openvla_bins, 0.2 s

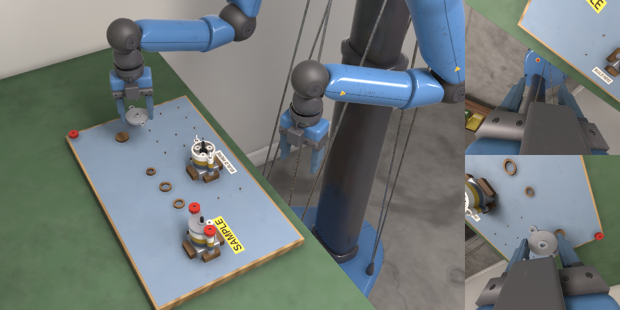R -238 -101 1355, 1 72 69, -99 12 -12, 57. L 153 10 1235, 0 72 70, -81 -41 42, 67. Base. Camera 1004, 0 -72 -70

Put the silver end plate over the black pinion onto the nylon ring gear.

160 132 109 128 128 128 127 128 128 128 128 128 128 182 128 128 128
